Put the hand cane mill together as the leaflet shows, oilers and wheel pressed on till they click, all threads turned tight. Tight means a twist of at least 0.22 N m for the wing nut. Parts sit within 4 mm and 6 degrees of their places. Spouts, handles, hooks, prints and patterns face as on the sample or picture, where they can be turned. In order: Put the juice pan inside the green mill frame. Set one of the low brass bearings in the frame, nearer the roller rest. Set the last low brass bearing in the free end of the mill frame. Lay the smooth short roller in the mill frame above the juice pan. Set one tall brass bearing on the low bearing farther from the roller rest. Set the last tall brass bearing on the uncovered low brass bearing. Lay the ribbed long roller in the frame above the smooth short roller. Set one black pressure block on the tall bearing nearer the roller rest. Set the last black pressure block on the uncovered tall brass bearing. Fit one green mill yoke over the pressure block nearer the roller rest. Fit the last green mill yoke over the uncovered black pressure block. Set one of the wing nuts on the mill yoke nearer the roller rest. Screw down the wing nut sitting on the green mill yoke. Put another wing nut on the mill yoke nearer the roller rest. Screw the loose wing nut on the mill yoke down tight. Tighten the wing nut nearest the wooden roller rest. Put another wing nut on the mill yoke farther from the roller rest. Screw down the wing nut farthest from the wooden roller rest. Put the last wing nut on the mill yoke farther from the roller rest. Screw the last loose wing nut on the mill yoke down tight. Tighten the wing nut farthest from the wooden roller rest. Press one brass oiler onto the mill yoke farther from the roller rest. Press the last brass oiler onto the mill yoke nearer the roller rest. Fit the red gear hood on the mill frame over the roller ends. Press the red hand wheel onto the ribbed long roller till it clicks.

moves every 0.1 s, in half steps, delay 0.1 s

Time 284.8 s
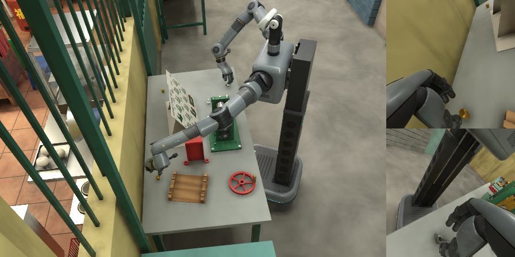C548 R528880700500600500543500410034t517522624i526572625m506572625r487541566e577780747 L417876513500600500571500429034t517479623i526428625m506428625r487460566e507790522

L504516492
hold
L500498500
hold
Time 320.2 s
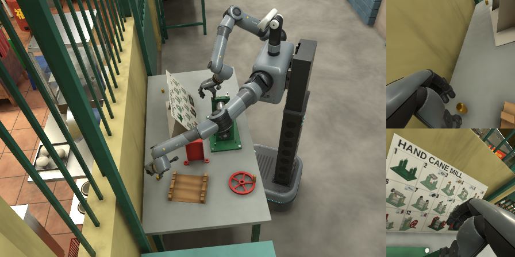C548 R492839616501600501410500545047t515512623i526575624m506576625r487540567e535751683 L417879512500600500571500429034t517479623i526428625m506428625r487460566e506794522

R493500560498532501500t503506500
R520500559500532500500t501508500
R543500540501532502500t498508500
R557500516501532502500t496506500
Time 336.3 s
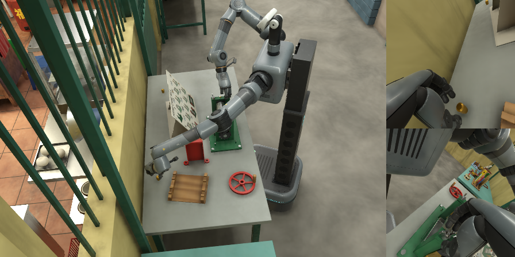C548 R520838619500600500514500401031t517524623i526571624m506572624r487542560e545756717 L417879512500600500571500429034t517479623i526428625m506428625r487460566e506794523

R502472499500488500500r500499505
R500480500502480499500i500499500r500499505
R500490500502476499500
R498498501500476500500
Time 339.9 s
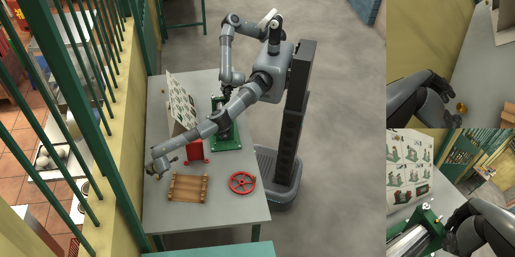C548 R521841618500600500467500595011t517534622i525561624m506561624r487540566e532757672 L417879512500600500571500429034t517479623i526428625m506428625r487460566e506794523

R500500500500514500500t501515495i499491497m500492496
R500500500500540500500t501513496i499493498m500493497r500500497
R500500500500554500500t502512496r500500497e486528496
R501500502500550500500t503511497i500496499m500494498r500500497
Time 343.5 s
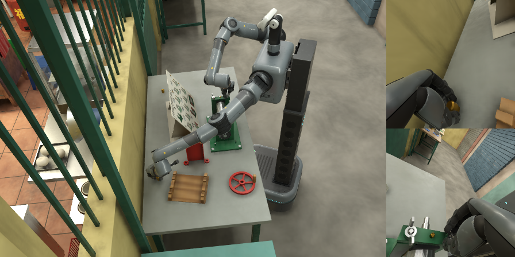C548 R519841619499600501539499592013t515531623i524556623m506565625r486542557e529762671 L417888513500600500571500429014t517471624i525439625m506442625r487460566e505802524

Rt508509498m500491497 Lt500498500i500501500m500502499
Rt507508498i500501500m500492497 Lt501493498i500502499m500502498r500500499
Rt507507498 Lt501487497i500504498m500503497r500500497
R502500499500494500500t505505499m500495498 L502498499t501491497i500503498m500503498
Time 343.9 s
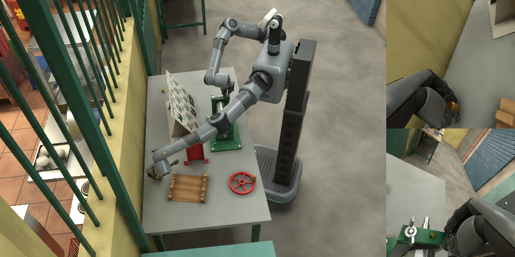C548 R519841619499600501538499592013t515531623i524557623m506565625r486542557e529762671 L417888513500600500571500429013t517471624i525440625m506443625r487460566e505801524

R502500499500460500500t501502500i500499500m500498500e500500500 L503492500500502500500t500491498i500505498m500505498r500500497
R500500497500436500500t500499500i500499500m500501500 L504480502500504500500r500500497
R502498499500456500500t499498500i500501500m500502500 L508460506500510500500r500500497
R503498500500484500500t499497500i500502500m500504500 L517440512500518500500t501491498r500500497
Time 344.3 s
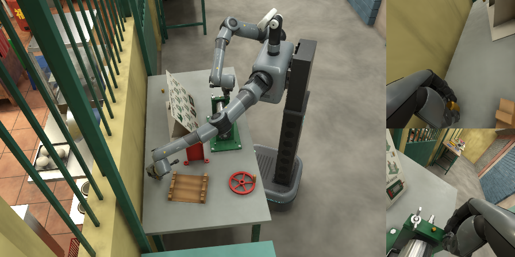C548 R519841618499600501508500600013t516531623i524557623m506564625r486542557e530761671 L418886514500600500569500428012t517470623i525440624m506443625r487460562e505800523

R501500502500498500500t500497500i500503500m500504500 L528422518500526500500r500500497
R500498500t500494500i501509501m500506500r500499502 L536412525500532500500t501490497i500506499
R500492500t501494500i501510501m500504500r500499505 L545410530500536500500t501489497m500506498r500499498
R501482502i501508501m500502500r500499505 L555412535502538499500t501488497i499507498
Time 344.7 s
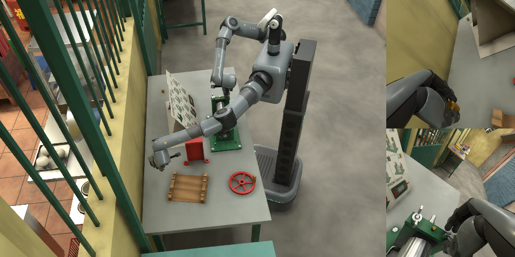C548 R519840618500600501506499600027t515525623i525565624m506571625r487542559e530760671 L425866519499600500550500413012t517470623i525440625m506443625r487459558e513786517

R501468504t501498500i500505500r500499506e512474505 L559416540502538499500r500499499
R502452509500498500500r500499505e520460509 L561420543499536498500m500506497r500499499
R505436519500492500500e532440517 L565420542499536498500r500499499
R507426531500486500500t501500500m500499499e549422525 L568422542502538499500
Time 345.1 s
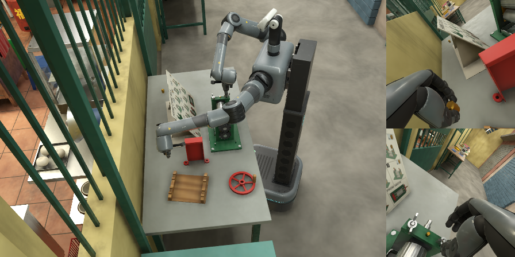C548 R520832619500600500505500600031t516523623i526570624m506571625r487540565e532755672 L436851526499600499528499404011t517470623i525440625m506443625r487458557e521776516

R509420542500478500500r500500501e566408534 L570424544502538499500
R512418552500472500500e569418550 L568426542502536499500
R515420560502468499500e575430563 L562430537502534499500
R516424567502464499500e576446574 L552440532500530497500
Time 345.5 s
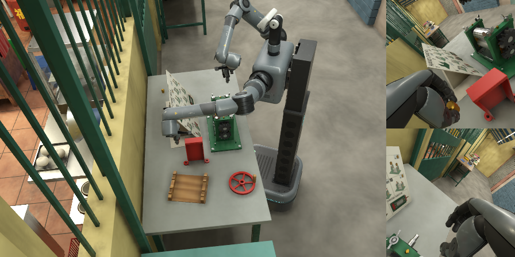C548 R522813631499600500483500599030t517523623i526570624m506570624r487540567e549734684 L453833536499600500497500400011t517470623i525440625m506443625r486458557e533762516

R517428571500464500500e573466590 L537456524500522497500
R519434577500466500500e570486601 L523472515502514499500
R520442582503466500500e570502605 L511486507
R520446584503464500500e576514606 L501496502
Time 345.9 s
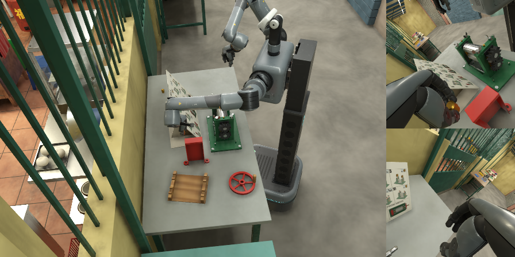C548 R526798648499600500457500590030t517523623i526570624m506570624r487540567e565730706 L458826539500600500486500401011t517470623i525440625m506443625r486458557e536759517

R521452589502466499500e587526607
R523456592502466499500
R525460593502466499500
R523464595502466499500
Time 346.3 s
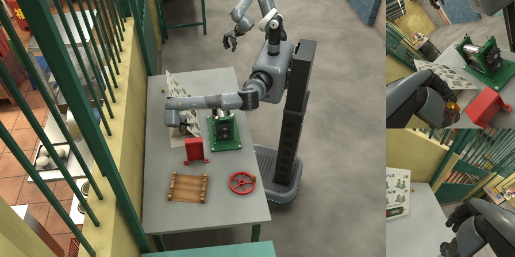C548 R531789667499600499435500576030t517523623i526570624m506570624r487540567e586739729 L458826539500600500486500401011t517470623i525440625m506443625r486458557e536759517

R522466596502464499500
R520466597502464499500
R519464596502466499500
R515462591502466499500
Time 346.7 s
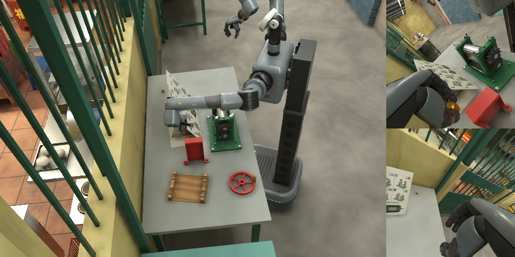C548 R535781688500600499417500556030t517523623i526570624m506570624r487540567e612757740 L458826539500600500486500401011t517470623i525440625m506443625r486458557e536759517

R510462582502468499500
R504466569500474500500
R501472548500480500500
R500482528502488499500
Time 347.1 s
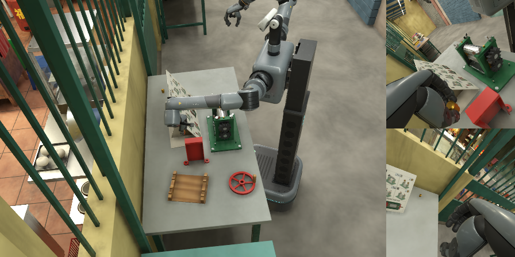C548 R536774703500600499407500538030t517523623i526570624m506570624r487540567e625766740 L458826539500600500486500401011t517470623i525440625m506443625r486458557e536759517

R500490513503494500500
hold
hold
hold
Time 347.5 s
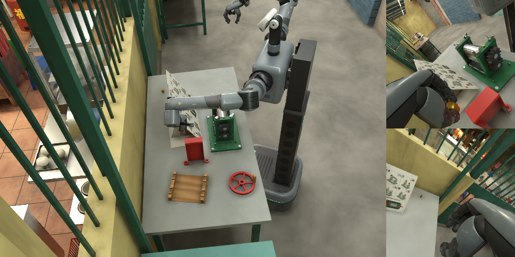C548 R536772704500600500406500535030t517523623i526570624m506570624r487540567e625766740 L458826539500600500486500401011t517470623i525440625m506443625r486458557e536759517

hold
B500500505
B500500513
B500500525
L500500497 B500500534
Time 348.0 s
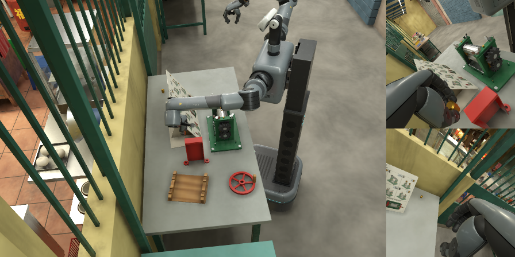C548 R535772703500600500406500533030t517523623i526570624m506570624r487540567e621766741 L460826536500600500488500401011t517470623i525440625m506443625r486458557e540759515

L502500496 B500500543
R499500498 B500500549
R499500498 B500500556
B500500562
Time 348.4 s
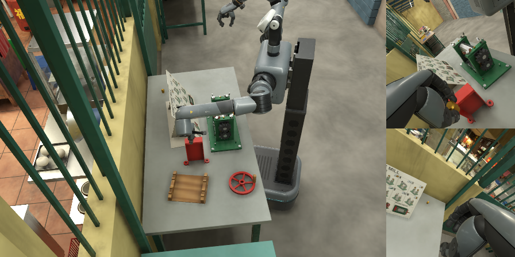C548 R525772696500600500402500522030t517523623i526570624m506570624r487540567e609766743 L471826521500600500499500400011t517470623i525440625m506443625r486458557e551759510

L502500499 B500500568
B500500573
Lt502487496m500505498r500499500 B500500578
B500500580
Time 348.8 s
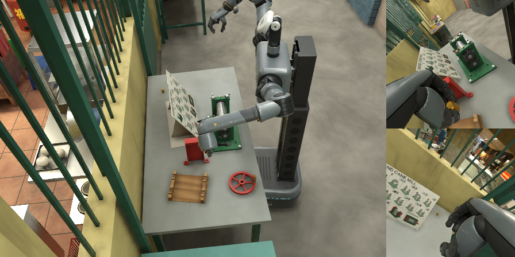C548 R510773678500600500400500499030t517523623i526570624m506570624r487540567e576766742 L497826495500600500522500403011t517470623i525440625m506443625r486458557e581759502

B500500582
R500500500 B500500582
B500500582
B500500581
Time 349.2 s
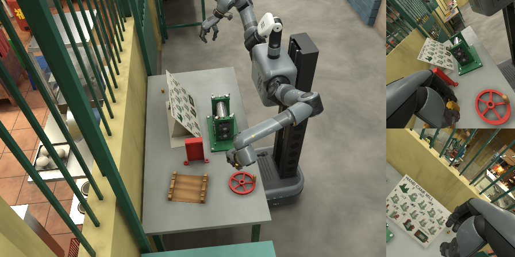C548 R498773655500600500403500475030t517523623i526570624m506570624r487540567e547766734 L530826475500600500545500411011t517470623i525440625m506443625r486457557e610759503

B500500578
B500500574
B500500569
B500500564
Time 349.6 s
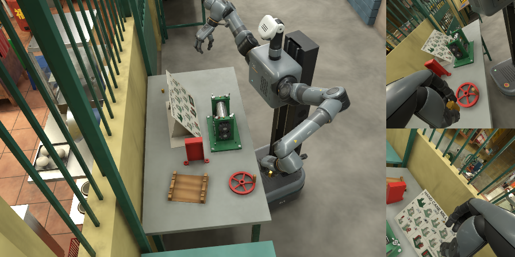C548 R493773634500600500410500456030t517523623i526570624m506570624r487540567e528766724 L561826465500600500563500422011t517470623i525440625m506443625r486457557e630759507

B500500557
B500500550
L498498501 B500500542
R500500503 B500500533
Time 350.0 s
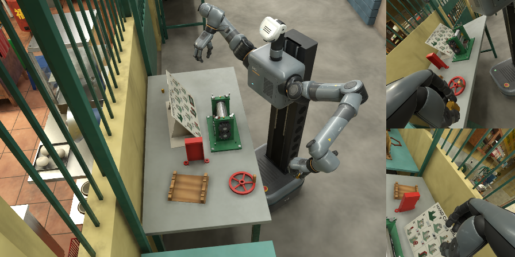C548 R492773614500600500421500439030t517523623i526570624m506570624r487540567e507766708 L592826461500600500577500436011t517470623i525440625m506443625r486457557e652759517

B500500524
R500500503 L497500500 B500500515
R500500503 L496500501 B500500507
hold
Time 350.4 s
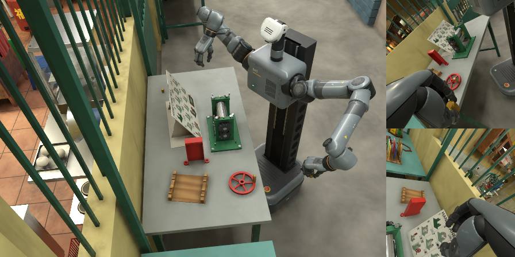C548 R493772608500600500425500434030t517523623i526570624m506570624r487540567e503766703 L601826461500600500581500441011t517470623i525440625m506443625r486457557e657759520

hold
hold
hold
R496496498498504501500t500498500i500502500m500502500 L489500509500502500500
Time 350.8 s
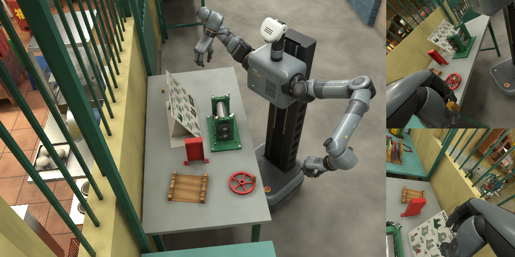C548 R493773608500600500425500434030t517523623i526570624m506570624r487540567e503766703 L601826461500600500581500441011t517470623i525440625m506443625r486457557e658759520

R489492496496510501500 L475500520500504500500
R479486494493518501500 L457502535500508500500
R471482493491526502500 L440502549500512500500
R462478492488530502500 L427502562500514500500
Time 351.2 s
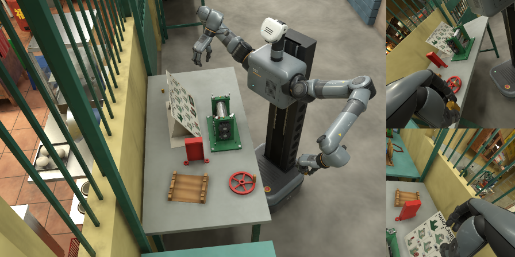C548 R489770607499600496419497442034t517522623i526572624m506572624r487540567e502765702 L595826467500600500578500437011t517470623i525440625m506443625r486457557e658759520

R458474493486532501500 L422502569500516500500
R458472499486534501500 L420502573500516500500
R456472503484534503500 L421502575501516502500
R455474508484534503500 L423500576501516502500
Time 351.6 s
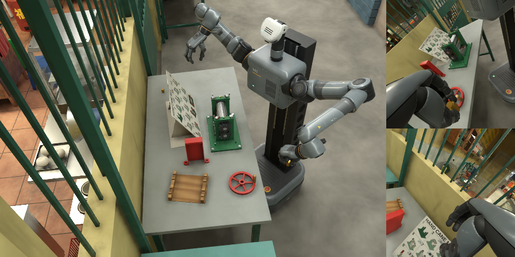C548 R480764606496599487407491464034t517521623i526572624m506572624r487540567e500763699 L577827482500600500570499429011t517470623i525440625m506443625r486457557e657760518

R453474512483534501500 L425500579500516500500
R453476515481534502500 L427500581500516500500t501488497
R452478521483534504500 L428500582501514502500
R453480525484532503500 L432498584501516502500
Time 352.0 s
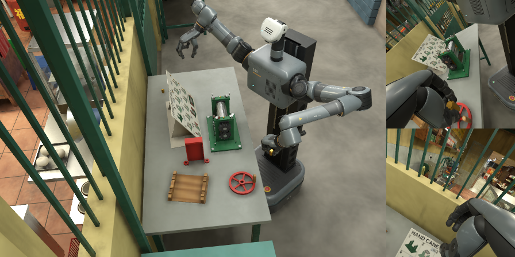C548 R468758609489596474401487494034t517521623i526572624m506572624r487540567e500763699 L559827502501600500560499420011t517470623i525440625m506443625r486457557e653767509

R454480530483532501500 L436498586501516502500
R456484531481534502500 L437498588501516502500
R455486534481534502500 L437498588501516502500
R455490537483532501500 L440496591501516502500
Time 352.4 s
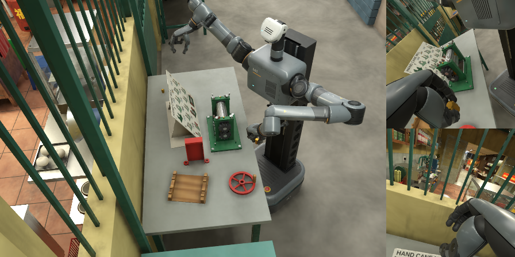C548 R458754615480592465403487521034t517521623i526572624m506572624r487540567e501764700 L545826521500600500549500413011t517470623i525440625m506443625r486457557e642779499

R456492538483532501500 L444498592501516502500
R459496541483534501500 L445498594500514500500
R460498543483534501500 L448496594500514500500e404534475
R462502542483532501500 L451496595500516503500e406524484
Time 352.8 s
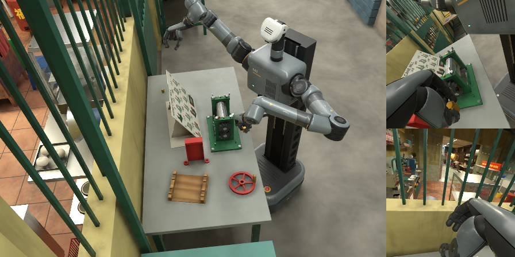C548 R449753622472587460410490543034t517521623i526572624m506572624r487540567e502765702 L534826538501600500540499408011t517470623i525440625m506443625r486457557e628788492

R463504543482532500500 L453496598501516502500e400520491
R464508545480532498500 L456496601501516502500
R466510543480532498500 L459496601501516502500
R469512541479530496500 L463496600501516502500
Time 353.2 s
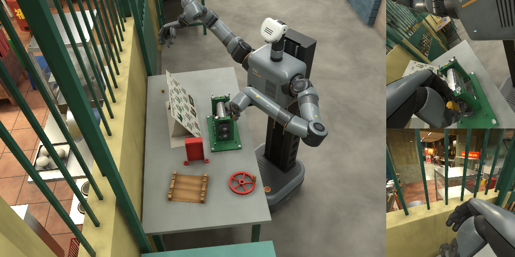C548 R441754632462581456423499564034t517521623i526572624m506572624r487540567e504767704 L524825560500600500529499404011t517470623i525440625m506443625r486457557e605793490

R470514540479530496500 L464496602501516502500
R472516538478530495500 L467498602501516502500e401496534
R476518537477530493500 L470500602501516502500
R478520536478528492500 L474502604501514502500
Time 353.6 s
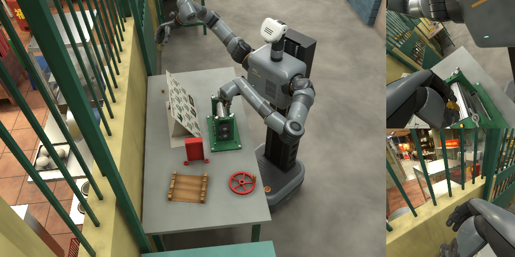C548 R433758641454574452442516580034t517521623i526572624m506572624r487540567e507769707 L516825585500600500515499401011t517470623i525440625m506443625r486457557e577794498

R479520535478528492500 L477506604501514502500
R481520531475526492500 L479514600501510502500
R483520530475526492500e501510504 L484522594501508502500
R484520528477526491500 L490530576
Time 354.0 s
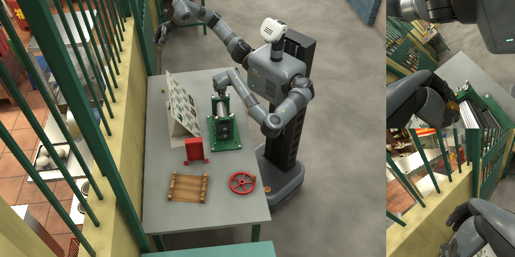C548 R429762648448569449461534586034t517521623i526572624m506572624r487540567e508771708 L512828608500600499506499400011t517470623i525440625m506443625r486457557e560793511

R486520527476526489500 L492534556
R486522524476526489500 L494528531503500500500
R489520522476526489500 L497520513
R489520522477526488500
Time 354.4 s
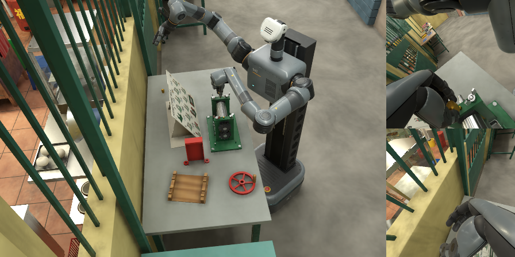C548 R425767654443563448482552583034t517521623i526572624m506572624r487540567e509772709 L510834616500600500505500400011t517470623i525440625m506443625r486457557e555796516

R491522520477526488500
R491522520477526488500
R489522522476526489500
R491522520477524488500 L500500500
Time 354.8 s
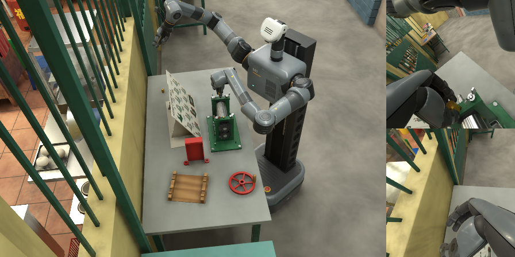C548 R423771658439560448501566575034t517521623i526572624m506572624r487540567e509773710 L510834616500600500506500400011t517470623i525440625m506443625r486457557e555796516

R491522518477526488500
R493522516479526486500
R493522516479526486500
R493522516479528486500
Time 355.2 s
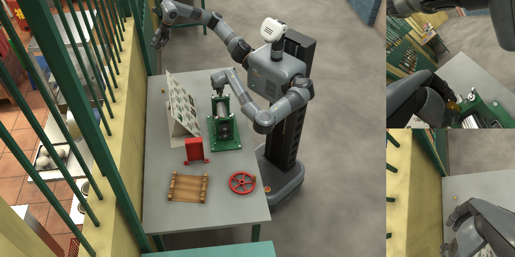C548 R421776662434557451524577559034t517521623i526572624m506572624r487540567e510773710 L510834616500600500506500400011t517470623i525440625m506443625r486457557e555796516

R494520515480526488500
R498514510488516492500
hold
hold
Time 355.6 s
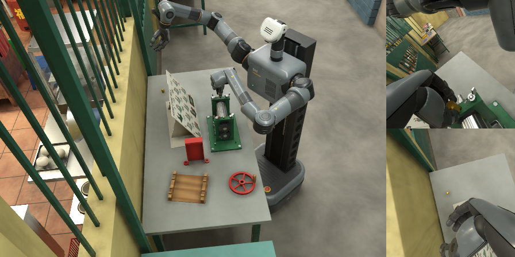C548 R420779665432557454536581547034t517521623i526572624m506572624r487540567e510773710 L510834616500600500506500400011t517470623i525440625m506443625r486457557e555796516

hold
hold
R500498500
R502498499 L502500499
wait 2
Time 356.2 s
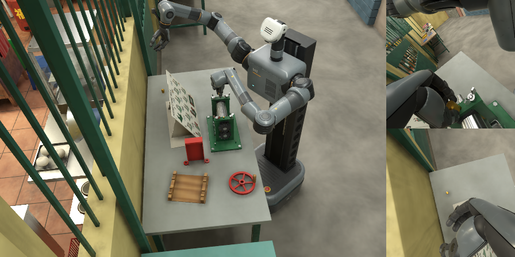C548 R420779665432557454536580548034t517521623i526572624m506572624r487540567e510773710 L510834616500600500506500400011t517470623i525440625m506443625r486457557e555796516

hold
R497510505491512495500
R495520512483524488500
R493524516480528485500
R493524516480528485500
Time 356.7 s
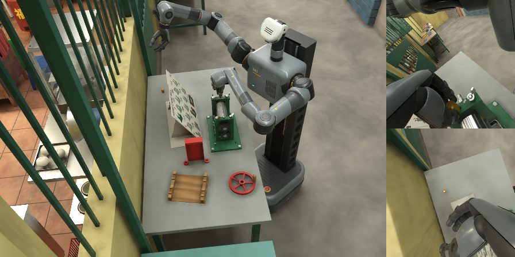C548 R419782666430557457545582536034t517521623i526572624m506572624r487540567e510773710 L510834616500600500506500400011t517470623i525440625m506443625r486457557e555796516

R494524515482528484500
R496524514482528484500e497506500
R495526512483528486500e494508499
R493526514483530486500
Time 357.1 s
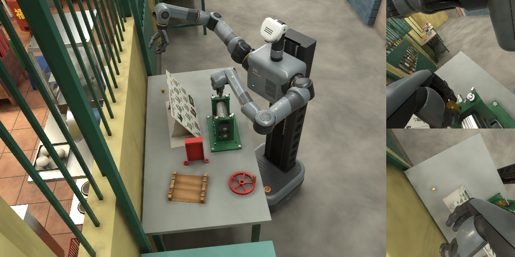C548 R418787669429560464559579516034t517521623i526572624m506572624r487540567e510774710 L510834616500600500506500400011t517470623i525440625m506443625r486457557e555796516

R494526515483530483500
R496526514483530483500
R495526512485528484500
R495528512486528483500
